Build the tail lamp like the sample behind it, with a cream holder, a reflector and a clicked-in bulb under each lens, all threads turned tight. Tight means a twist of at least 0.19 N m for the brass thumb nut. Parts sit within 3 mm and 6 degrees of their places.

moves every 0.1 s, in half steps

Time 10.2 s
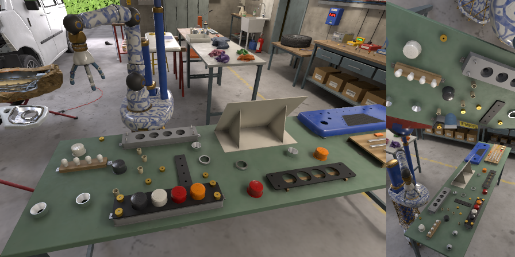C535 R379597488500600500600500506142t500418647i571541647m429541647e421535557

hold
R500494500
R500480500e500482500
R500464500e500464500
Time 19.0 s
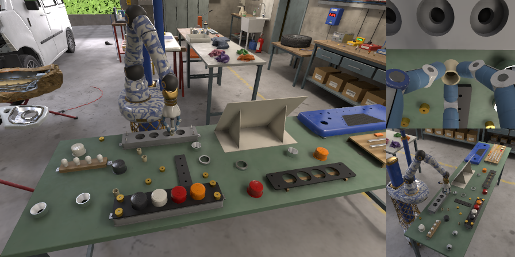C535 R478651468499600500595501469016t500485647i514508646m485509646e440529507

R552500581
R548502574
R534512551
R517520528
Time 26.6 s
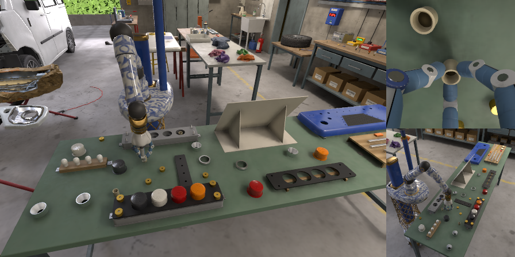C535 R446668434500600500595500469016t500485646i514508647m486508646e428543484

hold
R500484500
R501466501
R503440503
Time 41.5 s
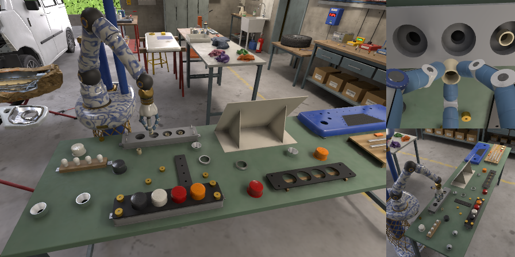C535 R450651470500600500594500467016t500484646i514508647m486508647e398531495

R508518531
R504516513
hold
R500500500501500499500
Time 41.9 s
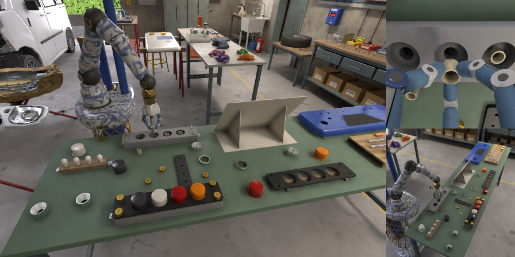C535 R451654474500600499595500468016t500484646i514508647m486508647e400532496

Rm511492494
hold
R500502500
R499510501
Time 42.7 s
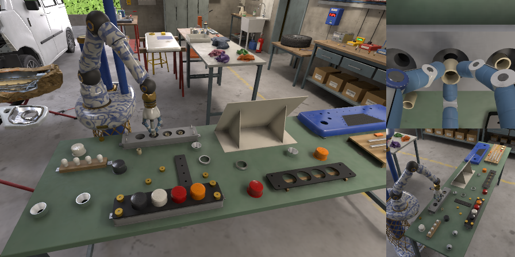C535 R451660475500600500595500468016t500484646i514508646m486508647e403534494

R500518500
R499514501
R499514501
hold
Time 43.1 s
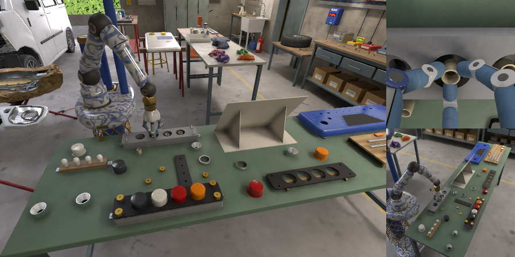C535 R451664475500600500595500468016t500484646i514508646m486508647e405536492

hold
hold
R500496500t500504498i494496497m506497497
R500494500t500500499i499500500m501500500
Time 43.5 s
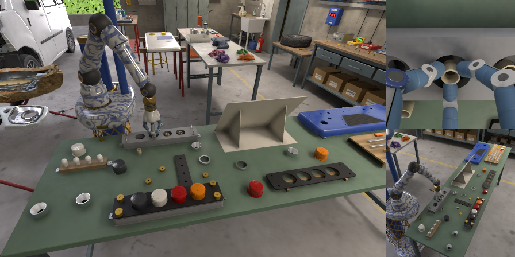C535 R451663475500600500595500468017t500484646i514508647m485508647e405536492

Rt500499500i501501500m499500500
R500496500t500499500i501501500m499501500
R500490500t500498500i502501499m498501499
R500484500t500497500i502501500m498501500
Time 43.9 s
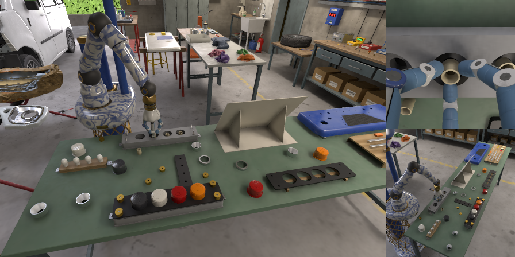C535 R451662475500600500595500468021t500481646i516509646m483509647e404535493

R499488499i502501500m498501500
hold
R500500500m499501500
hold
R500496500
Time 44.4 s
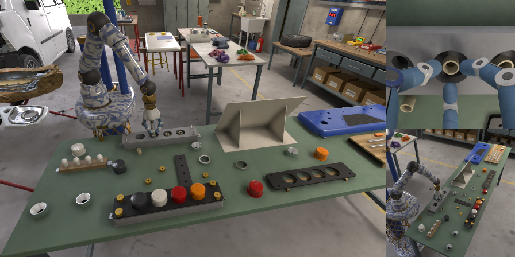C535 R451661475500600500595500468025t500479647i518510647m482510647e403535493

R500482500
R497466497t500497500i502501500m498501500
R487452479t500494500i505503500m495503500
R476448456m496503500
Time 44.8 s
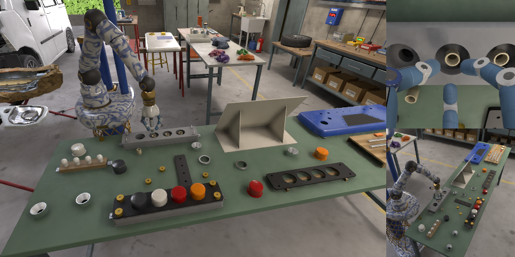C535 R450655473500600500595499468030t500477647i520511647m480511647e399532495

R461464429
R451486413
R448500408
R453504415
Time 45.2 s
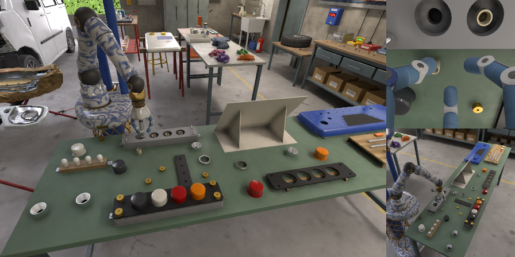C535 R441650456501600500595499468036t500474647i523513647m477513647e392531489

R466512440
R482520467499500501500
R493516487
R499504496
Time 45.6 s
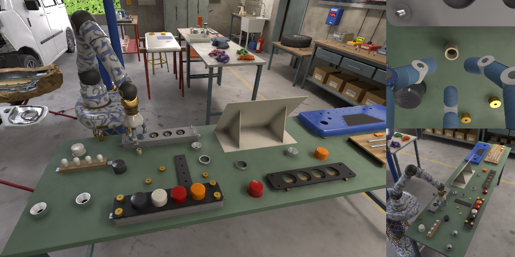C535 R436653448500600500595500468036t500474647i523513647m477513647e391533484

hold
hold
R501512501
R501526501
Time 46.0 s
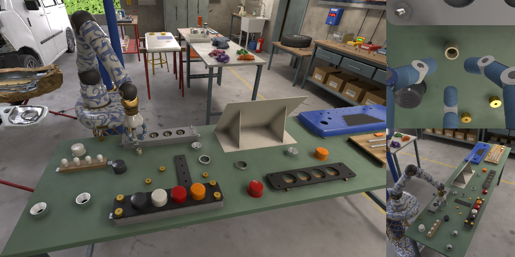C535 R436654448500600500595500468036t500474647i523513647m477513647e392533484

R501538501
R501544501
R501544501
R501536499
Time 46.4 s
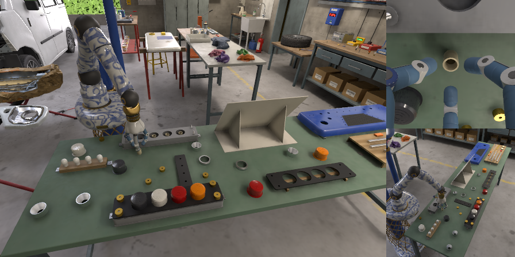C535 R436663448500600500595500468036t500474647i523513647m477513647e396537480

R500530500
R500524500
R500514500
hold
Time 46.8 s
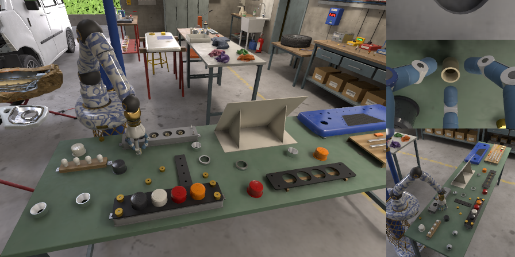C535 R437668448500600500595500468036t500474647i523513647m477513647e398540478

R499500501
hold
R500500500t500503500i497498500m503498500
Rt500505500i495497500m505497500
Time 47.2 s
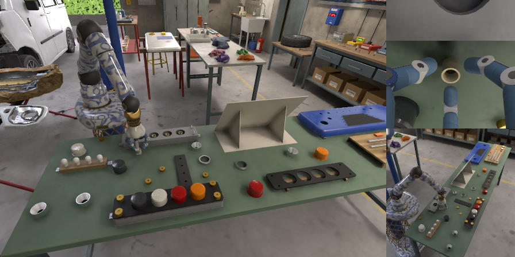C535 R436668448500600500595500468035t500474647i522513647m478513647e398540478

Rt500505500
Rt500505500i495497500m505497500
Rt500505500i495497500m505497500
Rt500505500i495497500m505497500
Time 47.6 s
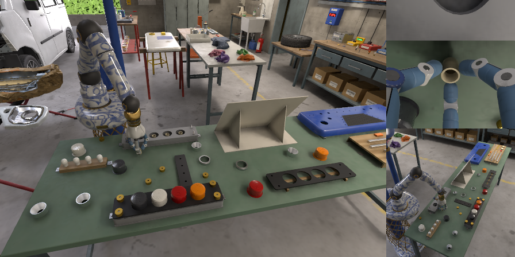C535 R436668448500600500595500468021t500481647i516509647m484509647e398540478

Rt500505500i495497500m505497500
Rt500501499i498499499m501499499
Rt500504498i494497497m505497497
Rt500507496i490494494m509495494
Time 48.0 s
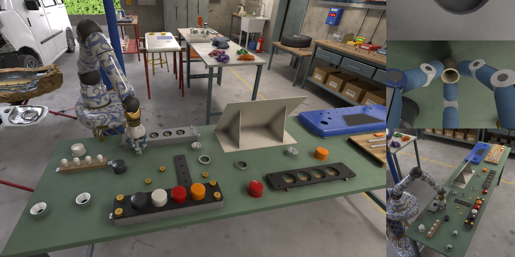C535 R436668448500600500595500468018t500482647i515509647m486508647e398540478

Rt500509496i488493493m512493494
Rm511494494
hold
Rt500507497i491494496m509495496
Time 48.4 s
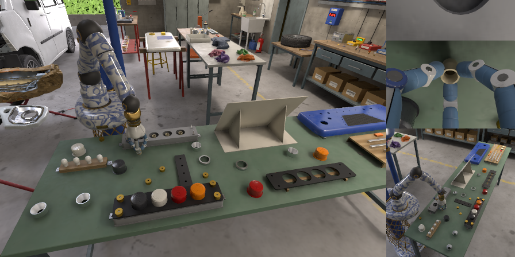C535 R436668448500600500595500468016t500483646i514508646m486508646e398540478

hold
R500496500i491494495
R500484500t500506498i492495496m508496497
R499468501
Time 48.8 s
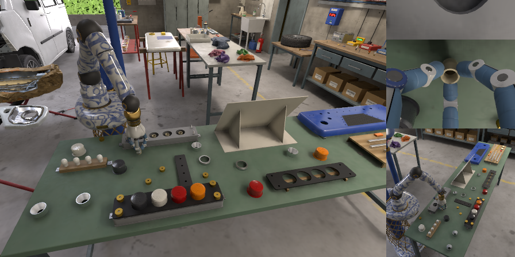C535 R437667448500600500595500468016t500483646i514508647m486508647e397540479

R499444507m508496496
R497428520
R493434549
R491454576t500508496i491494495m509495495
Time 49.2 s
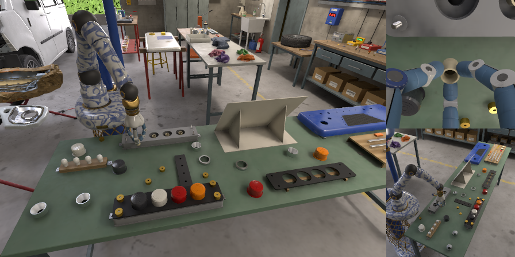C535 R436654453500600499595499468016t500483647i514508647m486508647e391532487

R489478589t500509496i490494495m510494495
R488496585i489493494
R491510559m510494494
R496520532
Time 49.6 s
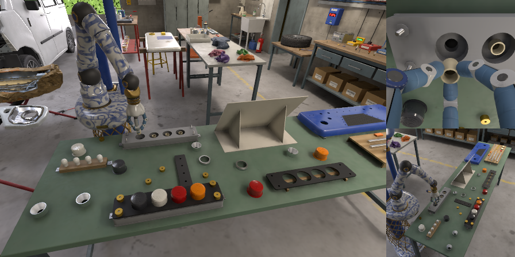C535 R434652469500600499595500468016t500483646i514508647m487508646e389527496

Rt500508497i491494495m509495496
R500506503t500506497i492495496m507496497
hold
hold
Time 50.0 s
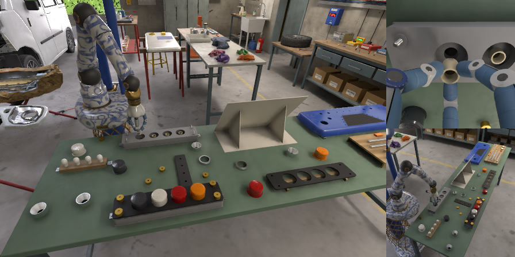C535 R433654471500600500595500468016t500483646i514508647m486508647e390527496

R500510500
R500522500
R500530500
R500532500
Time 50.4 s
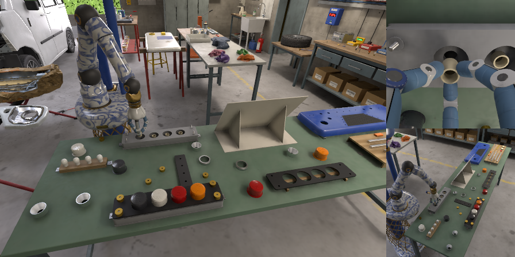C535 R433658471500600500595500469016t500483646i514508647m486508647e392529494

R500526500
R500520500
R500514500
R500512500
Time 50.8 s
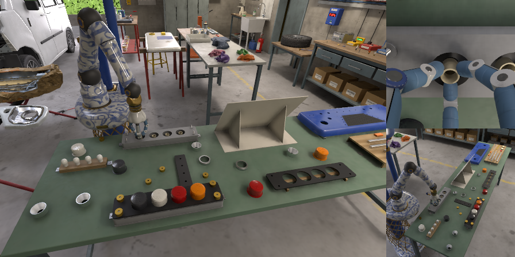C535 R434663471500600500595500468016t500483646i514508647m486508647e395531492

hold
R500502500
R499500501
hold
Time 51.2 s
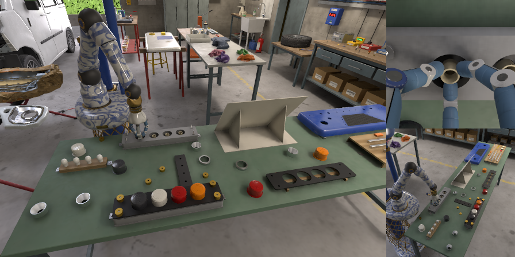C535 R434664471500600500595500468016t500483646i514508647m486508647e396532491

Rt500505498i494496497m505497497
R500496500t500502499i498499499m502499499
R500494500t500499500i501500500m499500500
Rt500499500i501500500m499501500
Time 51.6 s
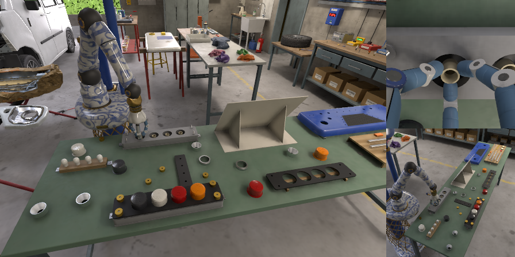C535 R434663471500600500595500468019t500482647i515508647m485508647e396531492

R500496500t500498500i501501500m498501500
R500490500t500498500i502501500m498501500
R500484500t500498500m498501500
R500488500t500499500i502501500m498501500
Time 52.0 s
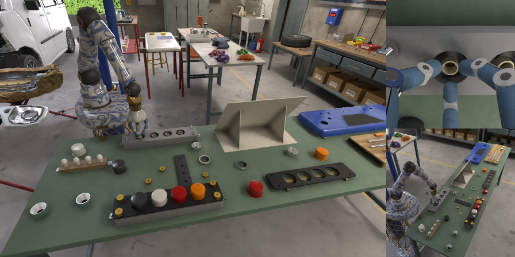C535 R434661471500600500595500468024t500479647i517509647m483510647e394530492

hold
Rm499501500
hold
R500496500
R500482500
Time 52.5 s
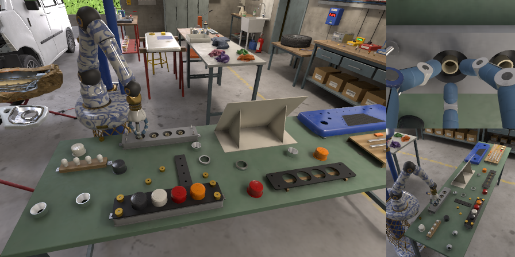C535 R434660471500600500595500468025t500479647i518510647m482510647e394530493

R497466497t500498500i502502500m498501500
R490454476t500492500i507504500m493504500
R482454450t500487500i511507500m489507500
R471470422t500484500i514508500m486508500
